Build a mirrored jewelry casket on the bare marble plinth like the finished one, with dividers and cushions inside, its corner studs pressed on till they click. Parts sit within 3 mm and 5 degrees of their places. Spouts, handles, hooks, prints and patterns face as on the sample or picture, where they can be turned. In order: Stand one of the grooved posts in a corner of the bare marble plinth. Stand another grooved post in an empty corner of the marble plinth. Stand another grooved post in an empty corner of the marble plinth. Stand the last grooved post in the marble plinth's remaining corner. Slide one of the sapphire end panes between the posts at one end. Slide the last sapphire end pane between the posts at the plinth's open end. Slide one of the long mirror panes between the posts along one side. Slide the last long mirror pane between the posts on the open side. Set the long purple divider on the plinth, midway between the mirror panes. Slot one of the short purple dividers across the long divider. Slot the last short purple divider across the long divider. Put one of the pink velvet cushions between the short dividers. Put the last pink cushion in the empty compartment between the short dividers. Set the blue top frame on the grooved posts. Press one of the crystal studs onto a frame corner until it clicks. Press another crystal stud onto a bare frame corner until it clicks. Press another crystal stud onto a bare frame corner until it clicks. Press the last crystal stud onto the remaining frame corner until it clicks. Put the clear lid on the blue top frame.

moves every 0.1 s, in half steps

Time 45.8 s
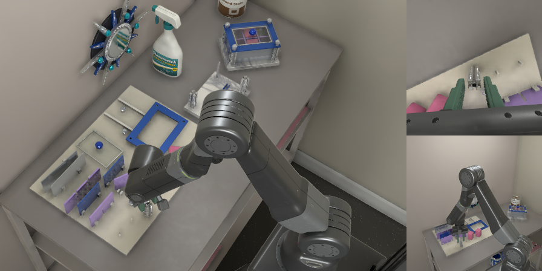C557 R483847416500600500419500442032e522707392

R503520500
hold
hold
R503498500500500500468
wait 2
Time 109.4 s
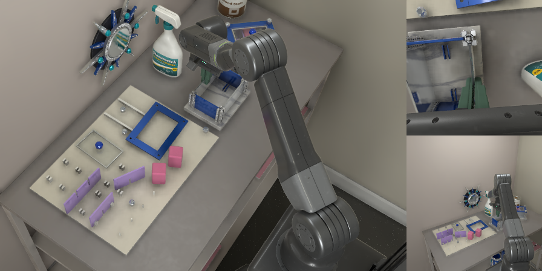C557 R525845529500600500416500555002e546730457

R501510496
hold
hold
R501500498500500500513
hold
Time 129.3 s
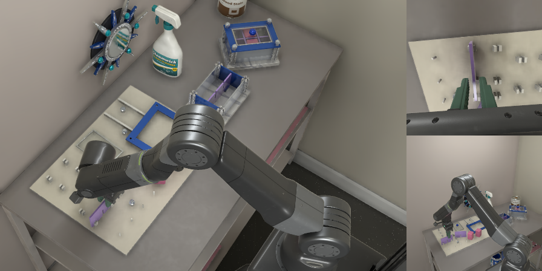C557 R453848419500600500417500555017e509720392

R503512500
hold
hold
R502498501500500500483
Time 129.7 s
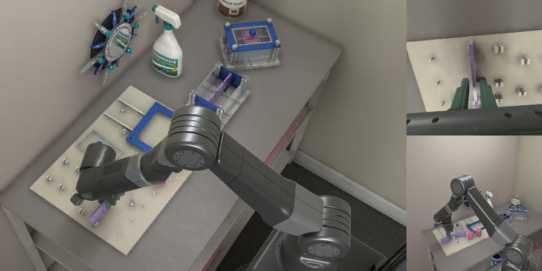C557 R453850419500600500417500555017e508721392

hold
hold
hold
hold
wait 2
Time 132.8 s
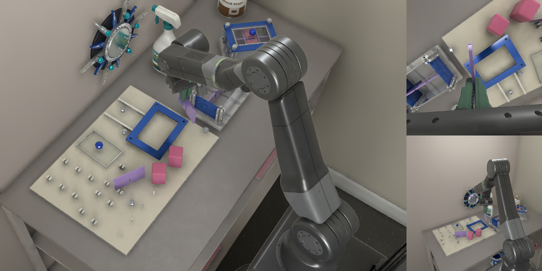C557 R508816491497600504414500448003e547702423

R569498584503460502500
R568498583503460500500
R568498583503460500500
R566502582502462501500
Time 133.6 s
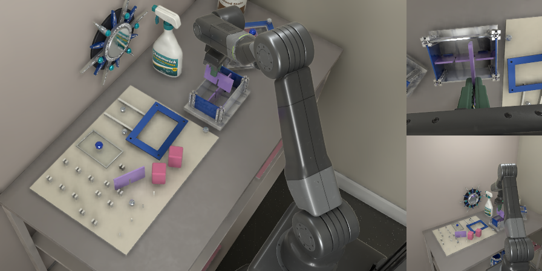C557 R530823519493600504445500417003e555711443

R501518496
R500504497500500500500
hold
hold
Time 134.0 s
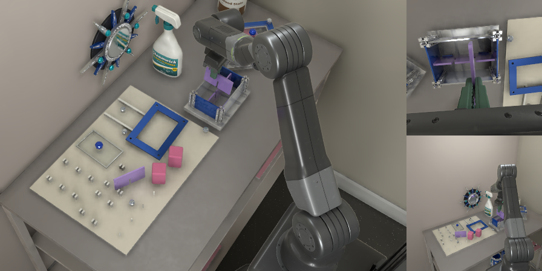C557 R530825519493600504445500416003e555712444

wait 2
R499498494
hold
R499496494
hold
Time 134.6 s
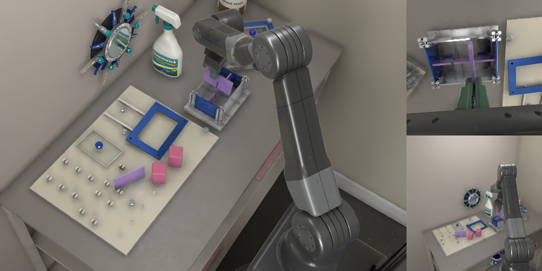C557 R530825519493600504445500416003e554712444

hold
hold
R500504497
R500510497
R500512497
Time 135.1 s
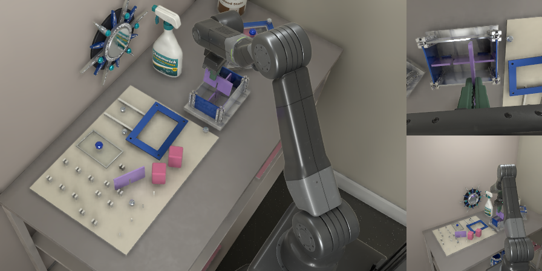C557 R530826519493600504445500416003e554712444

R500512497
R500512497
R500510497
R500506497
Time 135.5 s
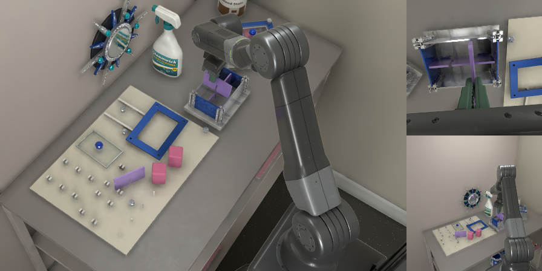C557 R530829519494600504445500416003e553714445

R501504496
R501510496
R501514498
R501510498
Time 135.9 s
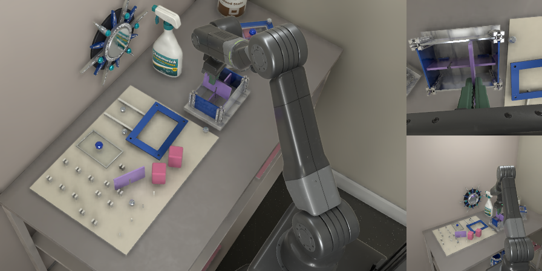C557 R530832519494600504445500416003e553715446

R500502497
hold
hold
R500506500498500496500
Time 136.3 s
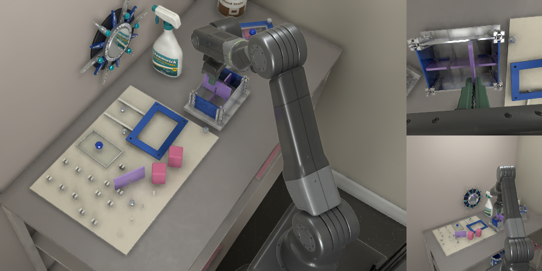C557 R529832519494600504445500417003e553715446

R498514499495500494500
R498526499494500491500
R498530499496500492500
R498530499496500495500
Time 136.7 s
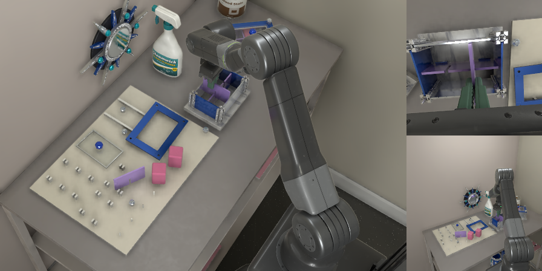C557 R529838519500600500445500417003e550720450

R498524499
R500514497
hold
hold
R501504496
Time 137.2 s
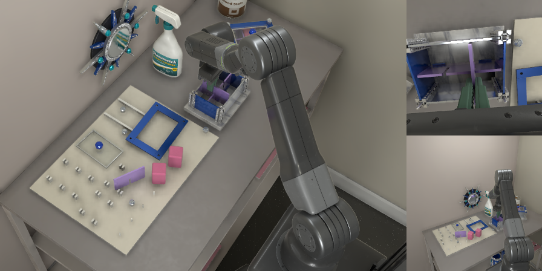C557 R529841519500600500445500417003e549722451

R500512497
R500522497
R501526498
R501522498
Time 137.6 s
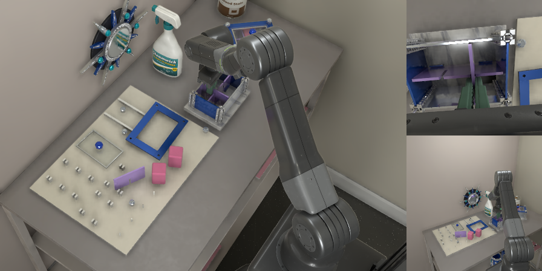C557 R529845519500600499445500417003e548724453

R501512498
R500504497
hold
hold
R500502497500500500514
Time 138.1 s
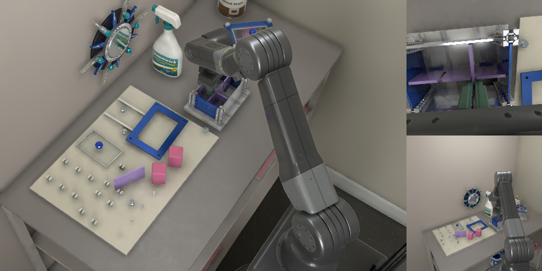C557 R529847519500600500445500417003e547725453

hold
hold
hold
hold
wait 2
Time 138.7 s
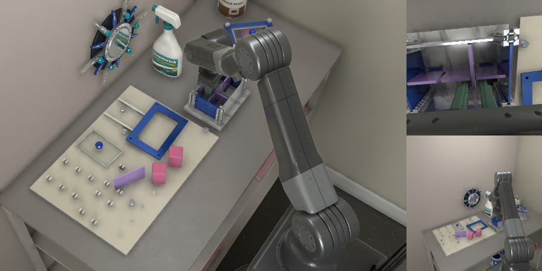C557 R529847519500600500445500417017e547726454

hold
R501484498
R501466496
R498440493500498500500
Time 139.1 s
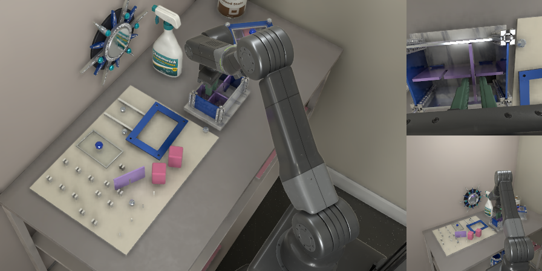C557 R529843519500600500445500416017e548724452

R491422486500494500500
R470430463500486500500
R449452434500476500500
R435476416500468500500
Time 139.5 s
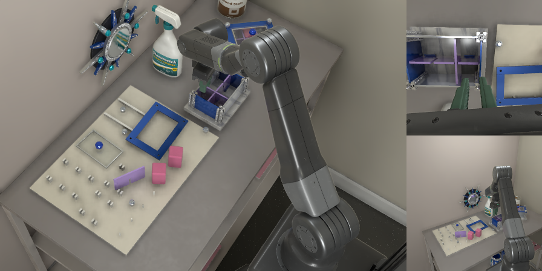C557 R521830509500600500457500410017e548715443

R432490411500466500500
R430498410500466500500
R430498410500466500500
R429498412500464500500
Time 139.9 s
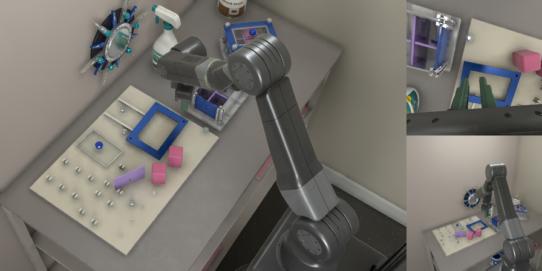C557 R506830490500600500481500402017e541710432

R429498412500464500500
R430498410499466502500
R432498411499466502500
R430500413500466500500
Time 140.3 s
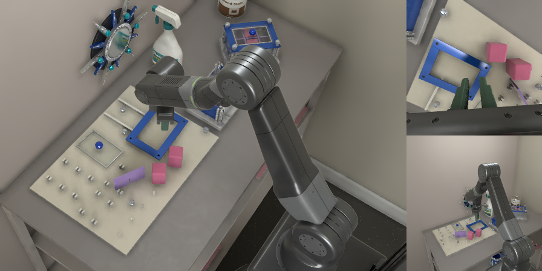C557 R491830472500600500507500400017e535708421

R429500412500466500500
R430498410499464502500
R432498411499464502500
R433498412499466502500
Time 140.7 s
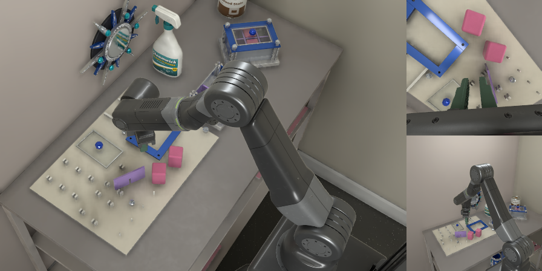C557 R476830453500600500533500406017e528707410

R434502415500468500500
R444522431500472500500
R458544449499480502500
R480546473499490502500
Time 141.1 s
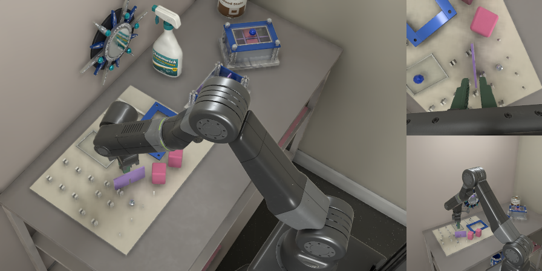C557 R465836439500600500549500413017e520711403

R496534492
R503516500
hold
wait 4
R503498502
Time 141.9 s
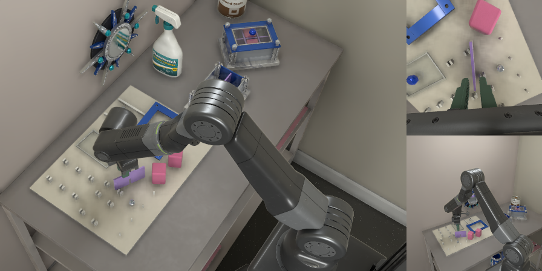C557 R465839439500600500549500413017e518713403

hold
hold
hold
R503510500
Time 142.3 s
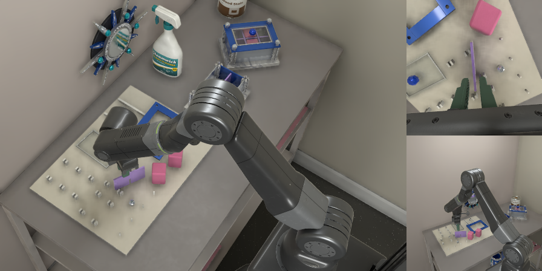C557 R465839439500600500549500413017e518713403

R503520500
R503534500
R501540498
R503536500
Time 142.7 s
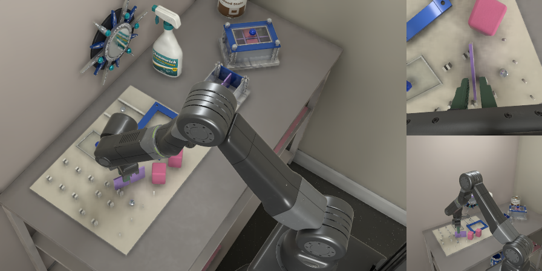C557 R465847439500600500549500413017e515717404

R502524501
R503512500
hold
hold
R500498500500500500483
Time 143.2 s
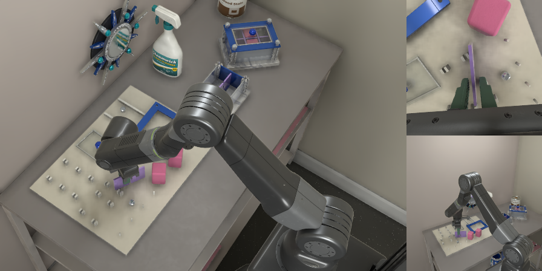C557 R465850439500600500549500413017e513719405

hold
hold
hold
hold
hold
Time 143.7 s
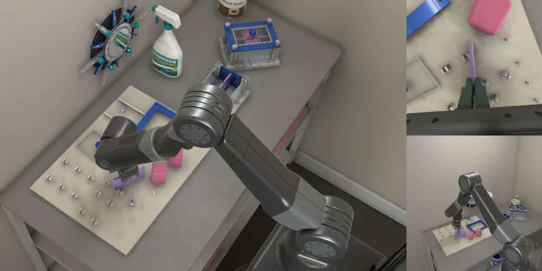C557 R465850439500600500549500413003e513719405

R503486500
R503468500
R504440501
R506418505500502500500
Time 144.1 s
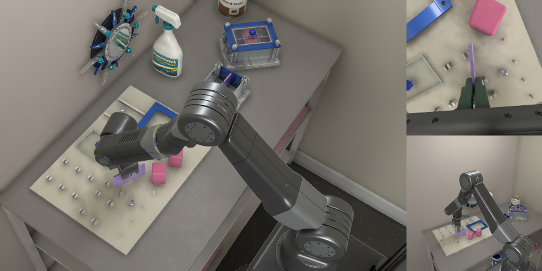C557 R465843439500600500549500413003e516715404

R512402514500506500500
R522398524500510500500
R536408542500514500500
R550424557499520502500
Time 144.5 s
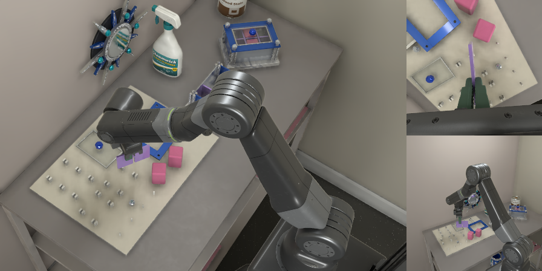C557 R469823444500600500543500410003e528705403

R560450573499526502500
R569474582499528502500
R571490586499530502500
R572496584502530501500
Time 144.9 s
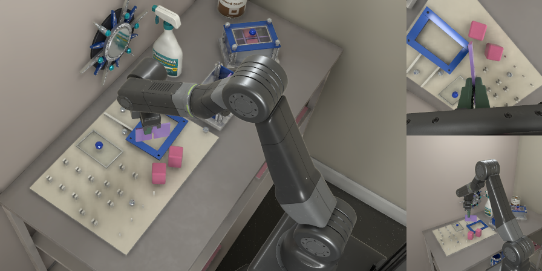C557 R483816461498600499524499403003e537701410

R572498584502530501500
R572498584500530503500
R572498587500530503500
R572500587502530501500
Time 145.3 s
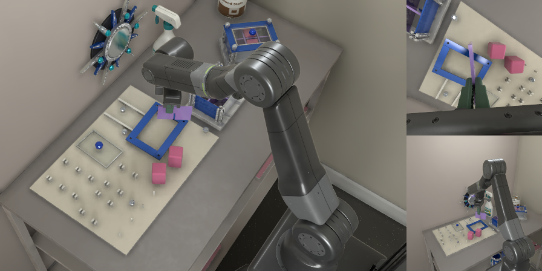C557 R498816480496600500502500400003e544702420

R571500586502530501500
R571498586502530501500
R572498584502532501500
R572498584502532501500
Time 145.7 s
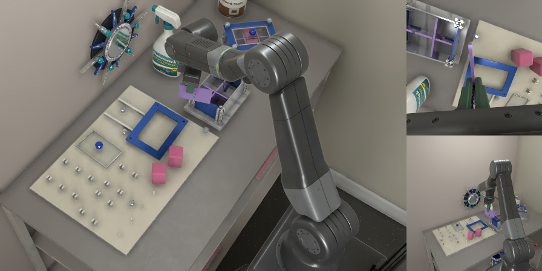C557 R513816499495600501479500402003e549704430

R569498584502530501500
R569498584502530501500
R572498584502530501500
R570502583502530501500
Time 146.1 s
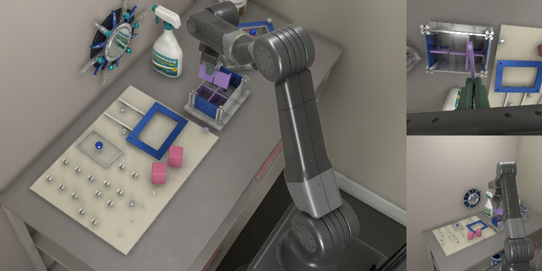C557 R528816518494600503458500409003e555709440

R558520569502524501500
R543538550502518501500
R522540524502510501500
R508532506
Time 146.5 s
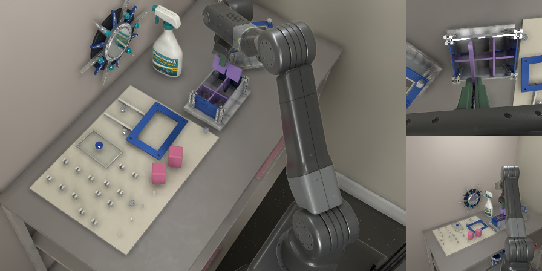C557 R537823530493600504445500416003e558715449

R500516497
R500504497
hold
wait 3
R499496494
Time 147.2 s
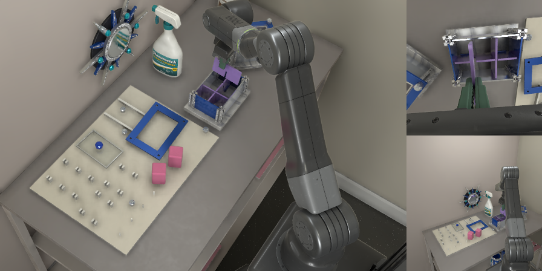C557 R537825530493600504445500416003e558716450

R498496493
hold
hold
hold
R501504498
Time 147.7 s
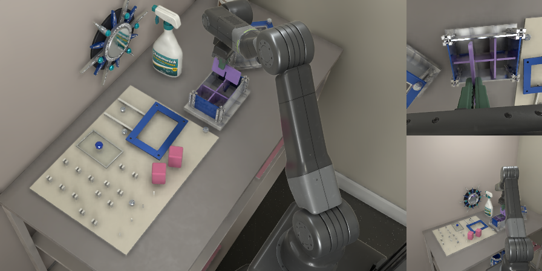C557 R537825529493600504445500416003e558716450

R500510497
R500512497
R500510497
R500510497
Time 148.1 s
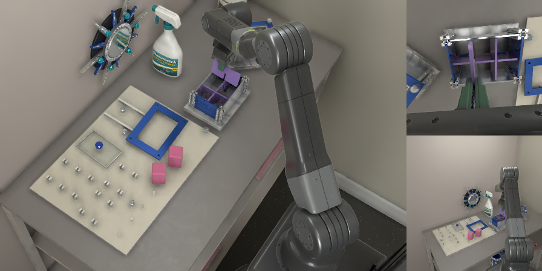C557 R537827529493600504445500416003e557717451

R500510497
R502508497
R502506497
R502510497
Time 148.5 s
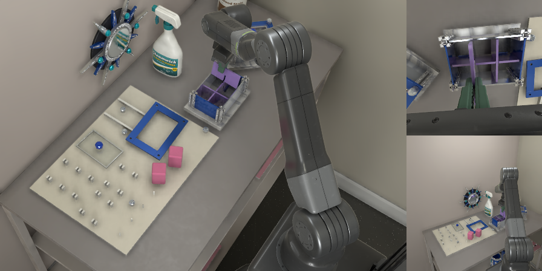C557 R537829529493600504445500416003e557718452

R500514497
R500510497
R500502497
hold
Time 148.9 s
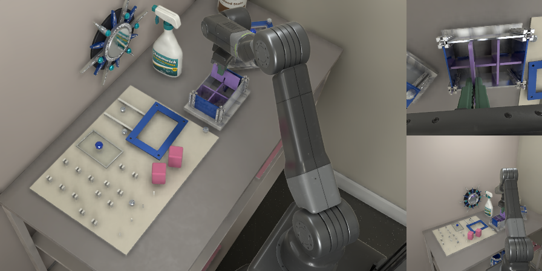C557 R537832529493600504445500416003e556719453

hold
R498504499498500496500
R498514499496500492500
R498526499494500491500
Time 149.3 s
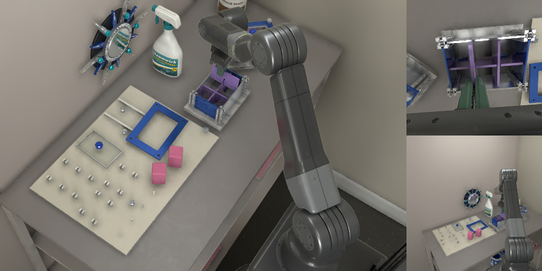C557 R536834529497600502445500416003e555721454

R497530500494500491500
R498528499
R500526497
R502514497
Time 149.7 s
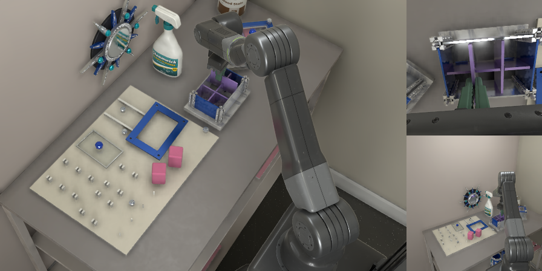C557 R536840529500600500446500416003e553726457

hold
hold
hold
R500504497
R500512497
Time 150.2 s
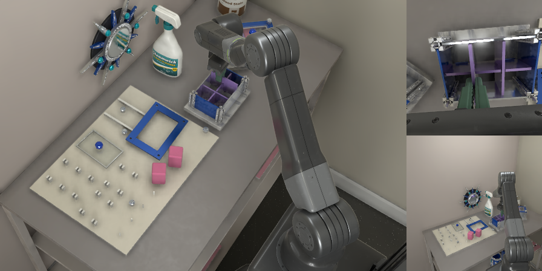C557 R536842529500600500445500416003e553726457

R500520497
R500524497
R500522497
R500514497
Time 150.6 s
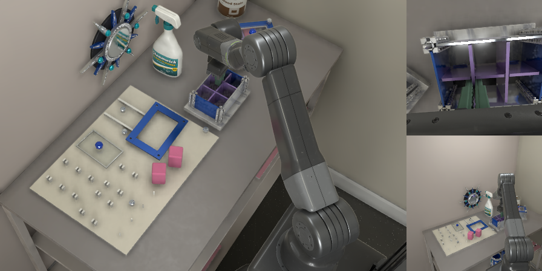C557 R536847529500600500445500416003e552729459

R501506498
hold
hold
R501500498500502500514
hold
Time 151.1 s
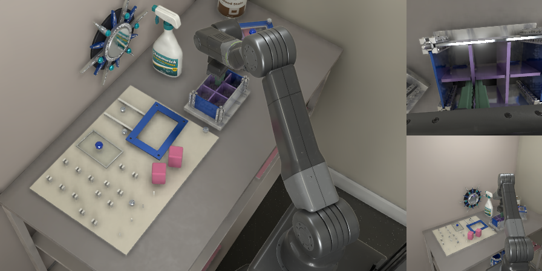C557 R536847529500600500445500416003e552730459

hold
hold
R500498497
hold
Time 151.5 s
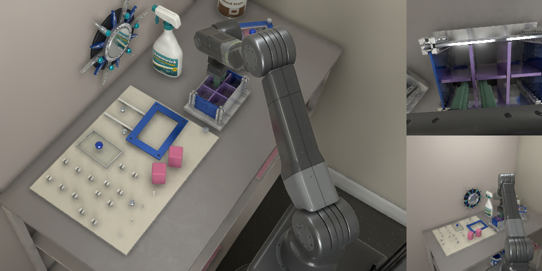C557 R536847530500600500445500417017e552730459

hold
hold
R501484498
R500468497
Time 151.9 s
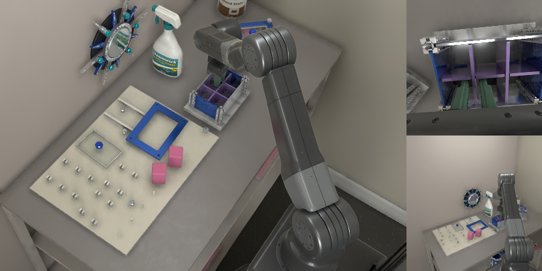C557 R536845530500600500445500417017e552729459

R498442493500498500500
R493426482500496500538
R481430456500492500500
R465450426500486500500
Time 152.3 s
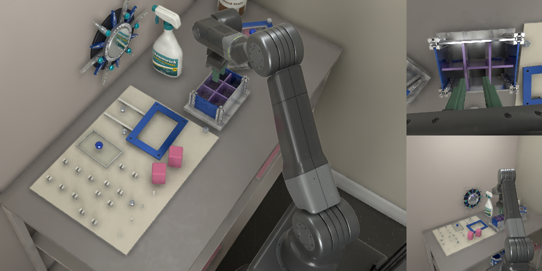C557 R533832523500600500449500414038e553720452

R454474408500482500500
R450490400500480500500
R450498400500480500500
R450498400500480500500
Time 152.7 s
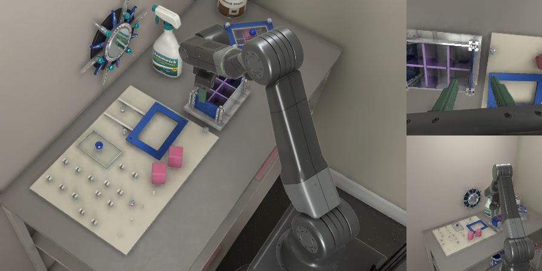C557 R523830503500600500462500408055e549711439

R451498398500480500500
R451498398500478500500
R451498398499478502500
R450498400497480500500
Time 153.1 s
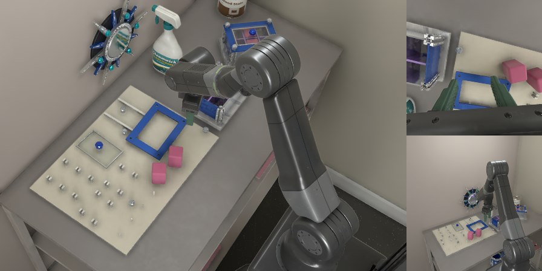C557 R512830481500600500477500403055e544705427

R450498400498480499500
R453504402500480500500
R461524418499484502500
R473542442499490502500
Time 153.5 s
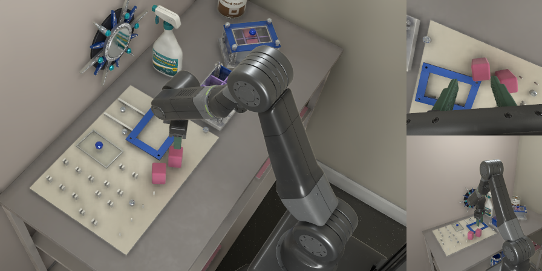C557 R503833463500600500489500401055e539702416

R486546469499494502500
R496532489
R501516498
R503504500500500500500
